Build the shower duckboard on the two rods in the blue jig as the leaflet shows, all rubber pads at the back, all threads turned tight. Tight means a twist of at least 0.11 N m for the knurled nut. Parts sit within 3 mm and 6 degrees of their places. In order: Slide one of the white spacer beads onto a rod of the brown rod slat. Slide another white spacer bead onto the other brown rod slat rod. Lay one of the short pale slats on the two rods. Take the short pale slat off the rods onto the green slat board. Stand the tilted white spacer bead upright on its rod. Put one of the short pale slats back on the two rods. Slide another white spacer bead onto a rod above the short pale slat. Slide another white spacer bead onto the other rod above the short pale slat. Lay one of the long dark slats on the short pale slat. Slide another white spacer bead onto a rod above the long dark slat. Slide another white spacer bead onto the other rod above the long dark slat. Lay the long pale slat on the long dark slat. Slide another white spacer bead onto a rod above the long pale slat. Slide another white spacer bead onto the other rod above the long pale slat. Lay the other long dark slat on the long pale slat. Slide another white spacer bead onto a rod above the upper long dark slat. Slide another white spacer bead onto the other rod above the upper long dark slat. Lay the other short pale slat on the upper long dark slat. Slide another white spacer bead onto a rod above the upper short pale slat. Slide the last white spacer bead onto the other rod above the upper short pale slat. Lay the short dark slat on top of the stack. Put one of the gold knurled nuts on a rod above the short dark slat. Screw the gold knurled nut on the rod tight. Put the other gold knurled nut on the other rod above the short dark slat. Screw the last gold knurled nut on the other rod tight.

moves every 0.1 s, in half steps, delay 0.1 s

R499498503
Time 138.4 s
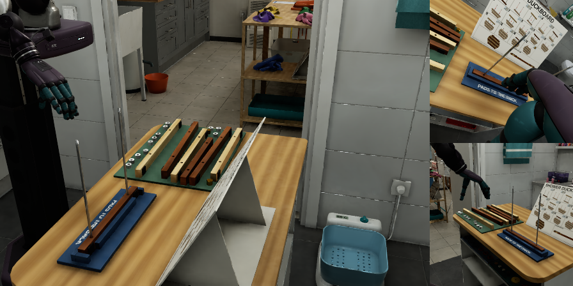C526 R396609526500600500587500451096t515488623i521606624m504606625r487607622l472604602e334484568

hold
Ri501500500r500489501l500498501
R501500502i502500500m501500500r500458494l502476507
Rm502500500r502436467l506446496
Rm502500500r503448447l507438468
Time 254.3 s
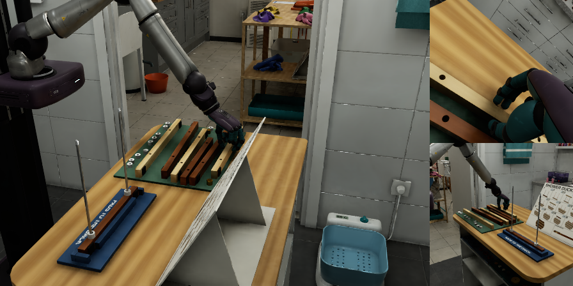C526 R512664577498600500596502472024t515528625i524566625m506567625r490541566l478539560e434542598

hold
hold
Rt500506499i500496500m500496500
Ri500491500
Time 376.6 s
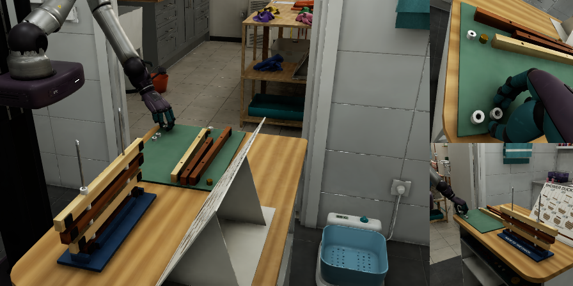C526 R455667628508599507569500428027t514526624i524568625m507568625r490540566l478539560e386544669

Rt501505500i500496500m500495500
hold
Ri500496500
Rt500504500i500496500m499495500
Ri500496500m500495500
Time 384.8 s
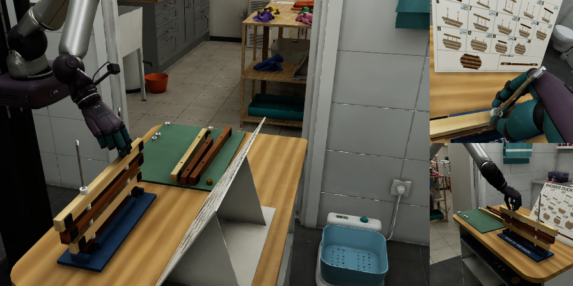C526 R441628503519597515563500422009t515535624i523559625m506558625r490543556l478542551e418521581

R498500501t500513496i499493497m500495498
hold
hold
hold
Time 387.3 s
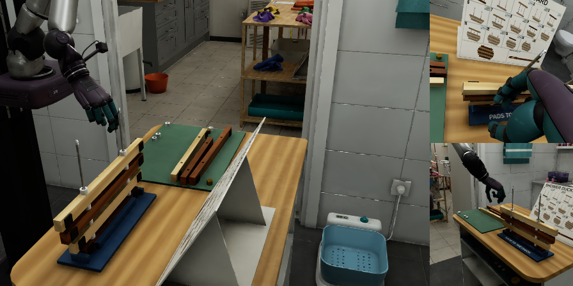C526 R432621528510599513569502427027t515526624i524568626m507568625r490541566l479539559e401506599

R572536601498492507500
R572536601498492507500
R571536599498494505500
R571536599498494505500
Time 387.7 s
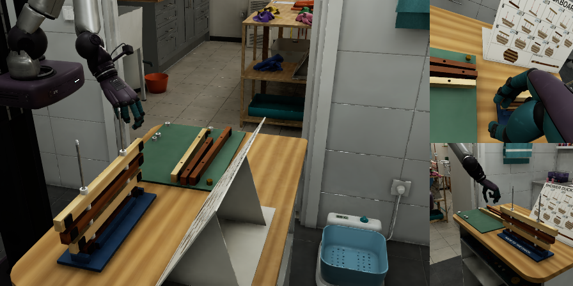C526 R445627547505599512572504431027t515526624i524568626m507568625r490541566l479539559e402508611

R571536599496492506500
R574536601496492506500
R573534599498492505500
R573534599498494505500
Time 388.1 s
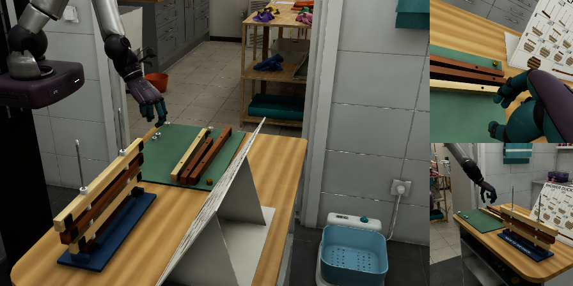C526 R458634565501600510575506434027t515526624i524568626m507568625r490541566l479539559e404512620

R572536597498494505500
R573536599496492506500e523502457
R573534599498492505500e530508448
R573532599498492505500e538518458
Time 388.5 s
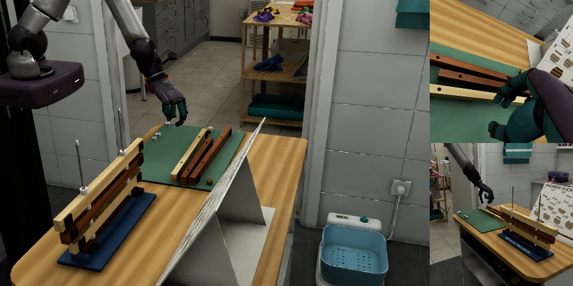C526 R474642585496600507578508437027t515526624i524568626m507568625r490541566l479539559e408513615

R567532595498494505500e541530478
R563530588497494503500e542536493
R549524567499496503500e534532500
R533514548498496501500
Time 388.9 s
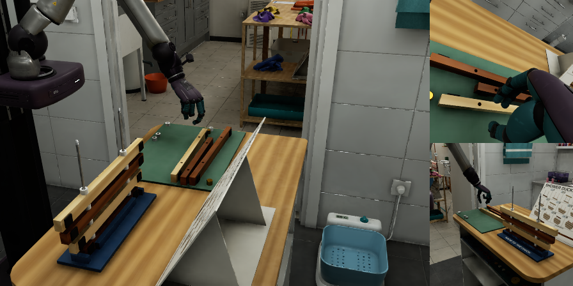C526 R484647599493600505579509440027t515526624i524568626m507568625r490541566l479539559e415519612

R515506524
hold
R501500502
hold
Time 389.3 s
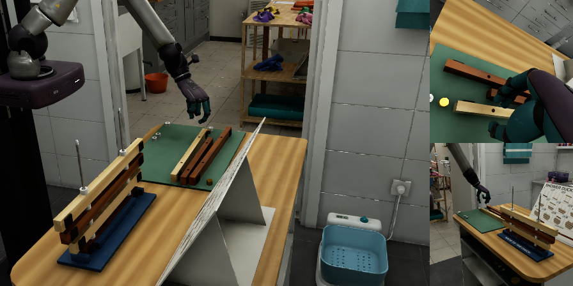C526 R486648602493600505580508441027t515526624i524568626m507568625r490541566l479539559e416520613

hold
hold
hold
R497498497
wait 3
Rt502501501i500502500
Rt523511499i501515501m500509503r500500502
Rt545530488i503545494m500533504r499502525l500498509
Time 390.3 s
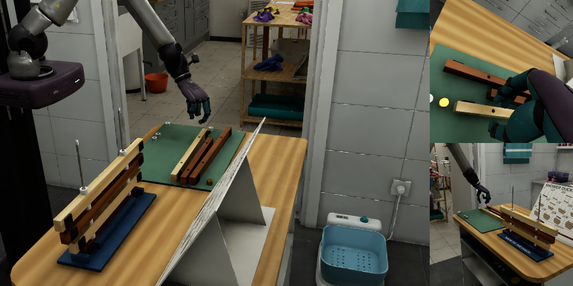C526 R486648602493600505580508441028t516526624i524569626m507569625r490541566l479539559e416520613

Rt549548472i503565478m499563493r495537552l494515536
Rt528559458i502558470m498572475r492590539l485554542
Rt500552459i500531478r494597510l480578520
Rt488534473i500511490r497565484l484566494
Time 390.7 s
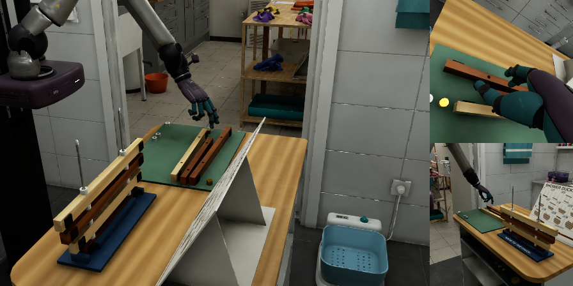C526 R486648602493600505580508441039t569589585i527640601m505646610r483618617l465585605e416521613

Rt491513489i500503497l495532486
Rt495500503i501495505m499484512r500499500
Rt494490513i502483515m500435522r502458517l502486508
Rt486484517i502477518m500396492r506410499l510442510
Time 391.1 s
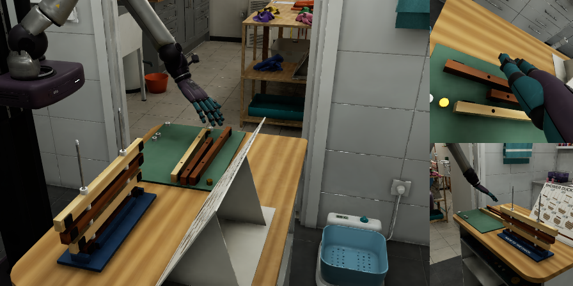C526 R486648602493600505580508441019t557599580i528636604m504630620r483628611l460614593e416520613

Rt478482514i501475516m501409449r507408461l517422480
Rt480487508m500452443r505443440l515440456
Rt487493503r502484458l509477457
Rt496496501i500496502l503498478
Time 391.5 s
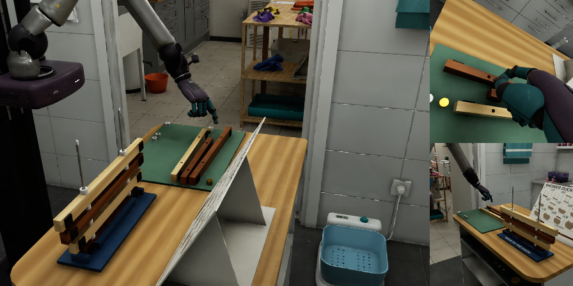C526 R486648602493600505580508441000t535582594i529612620m505539572r490537569l477537568e416520613

Rt499497501m500501494r500501494l501500493
R498500501503500501500t500497501l501500496
R501504508503500503500
R504514518507500506500t500499500
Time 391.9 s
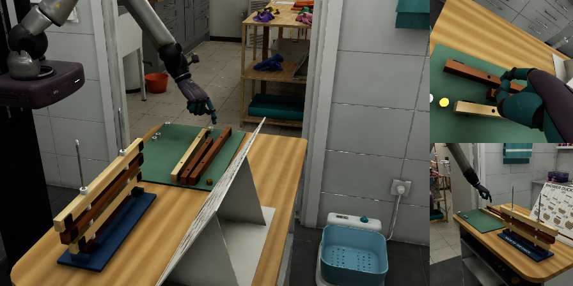C526 R486648602493600505580509441000t533579595i529610621m505540565r490538559l478537555e417521612

R510532528508500510500
R511540530509500512500
R506538521
R502526510503500503500
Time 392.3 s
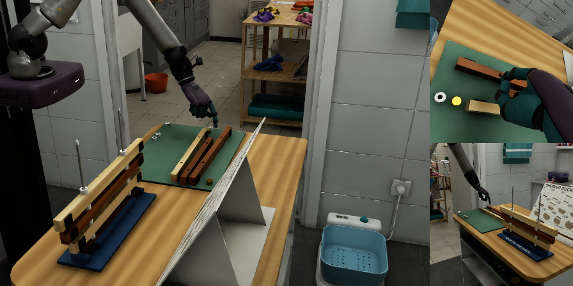C526 R488654607487599510579517441000t533578594i529610621m505540564r490538559l478538554e422526608

hold
R498506501
hold
hold
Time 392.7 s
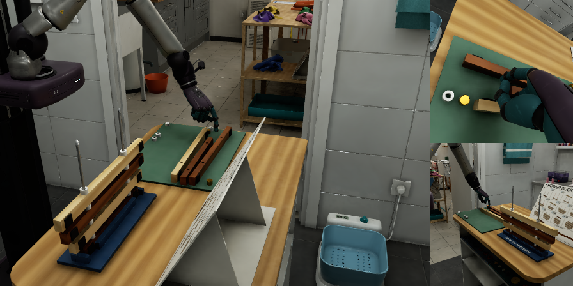C526 R488657608486598510579518441000t533578594i529610621m505540564r490538559l478538554e423527608

hold
R499508498
R500522496
R500536496
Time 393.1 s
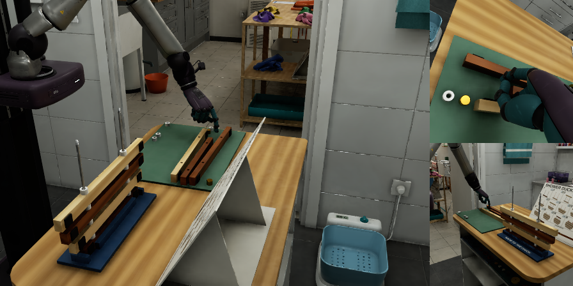C526 R488659608486598510579518441000t533578594i529610621m505540564r490538559l478538554e424528608

R499540498
R504530499e516526515
R509518495e513520506
R514506493e511514494
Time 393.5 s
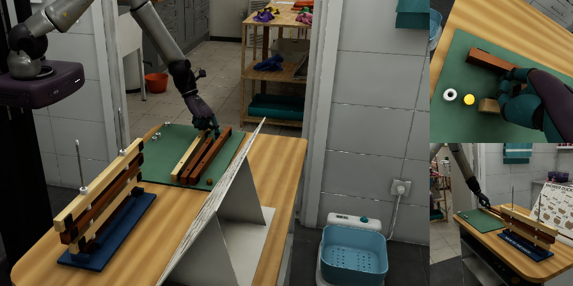C526 R490665608486598510579517441000t533578594i529610621m505540564r490538559l478538554e427533611

R518502491e510512486
R520498490e511510483
R522498490e510510481
R522498492e509510484
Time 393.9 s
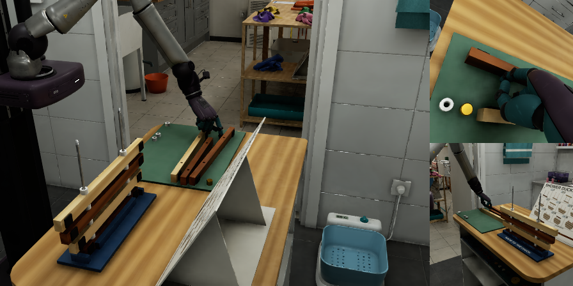C526 R493665606486598510579518441000t533578594i528609622m505540564r490538559l478538554e429535608

R521498492
R518498491i500501500
R511498494
R489498498
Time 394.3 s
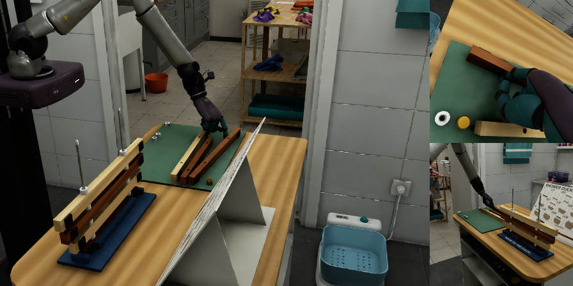C526 R497665605486598510579518441000t533578594i529609622m505540564r490538559l478538554e430536605

R462498501
R439498503
R428498508
R427498506e474476550
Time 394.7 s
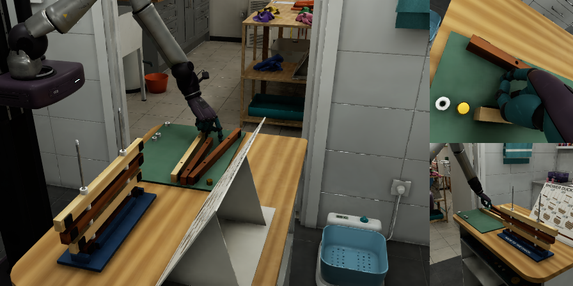C526 R488665606486598511579517441000t533578594i529610622m505540564r490538559l478538554e427533610

R434498507e474482550
R451498505e479488542
R463498505e485494529
R472500506e489496523
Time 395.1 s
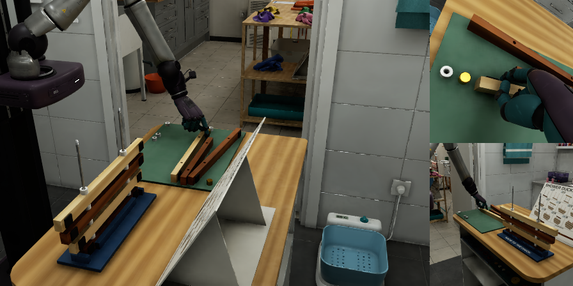C526 R478665607486598511579517441000t533578594i529610622m505540564r490538559l478538554e423530619

R474500505e491496521
R475498507e489496523
R473498508e488496524
R475498507e488498524
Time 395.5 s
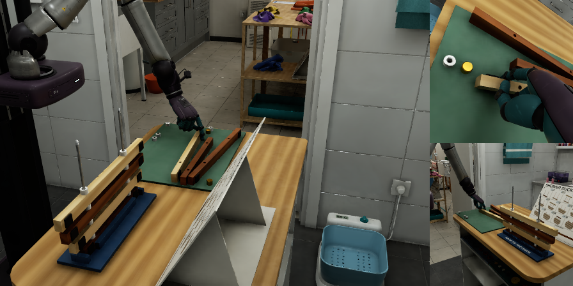C526 R474665609486598510579517441000t533578594i529610621m505540564r490538559l478538554e421529623

R477498506e489498521
R484496504e493496509
R492488501e494490496
R497472497e490476474
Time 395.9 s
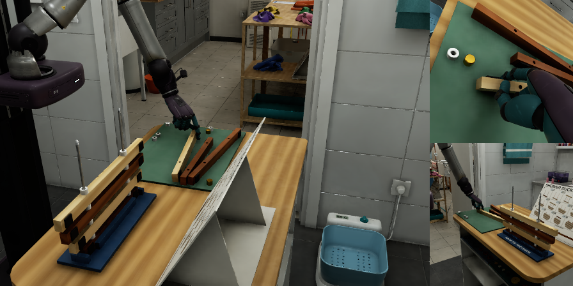C526 R472664610486598510579517441000t533578594i529610621m505540564r490538559l478538554e419528626

R499454496e484462463
R497450499497500497500e474464486
R496456501493500492500e465478526
R494468502488500485500e458496571
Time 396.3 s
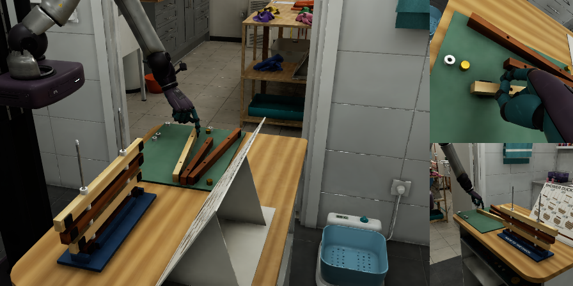C526 R472656609488599509579515441000t533578594i529610622m505540564r490538559l478538554e414522624

R494472502487500481500e451510597
R494478502487500483500e453518598
R496482501491500486500e459520579
R497488499e475514548
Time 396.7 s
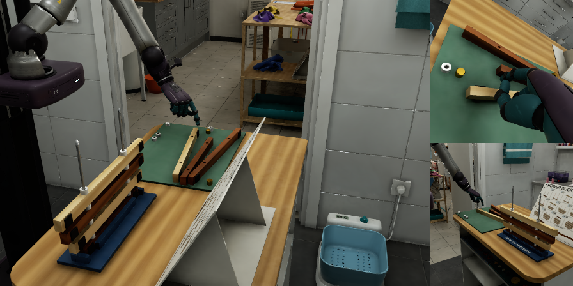C526 R472652610498600501580502440000t533578594i529610622m505540564r490538559l478538554e406524640

Re489508521
hold
hold
hold
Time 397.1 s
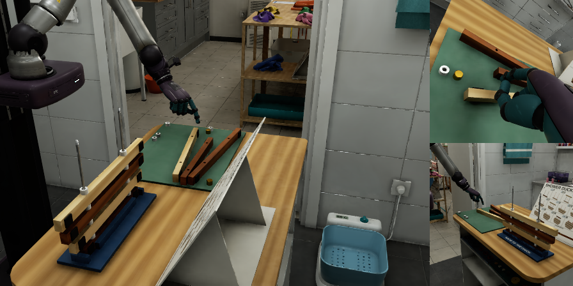C526 R472652610499600500580501440000t533578594i529610622m505540564r490538559l478538554e404525643

Rt500498502
Rt499484515i499499501m500498511
Rt493453531i497497502m500510541r500500502l500500501
Rt488430529i495493503m500541557r500501505l500501503
Rt487428514i496495502m501565547l501500503
Rt488456502i498498501m501556522l501501504
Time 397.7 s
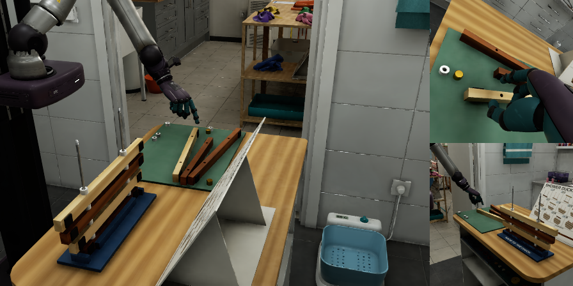C526 R472652610499600500580501440042t525526627i525606624m506560615r490538562l478538556e404525643

Rt492475496r500501502l501500502
Rt496489497i500501500m500512499
Rl500501501
Rr500501501
